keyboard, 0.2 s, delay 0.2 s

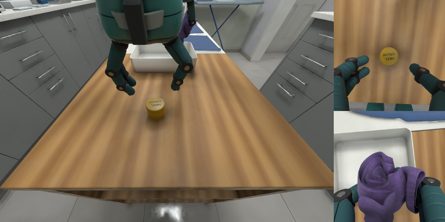R 37 102 459, 5 92 39, 100 -4 -5, 25, tips 0 -26 146, 12 16 147, -12 16 147. L -28 128 186, 0 98 22, 100 0 1, 72, tips 0 45 145, 12 -44 146, -12 -44 146. Base. Head 0 48. Camera 231, 0 74 67, 100 0 0

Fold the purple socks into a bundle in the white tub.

R> w1 x3 L> f1
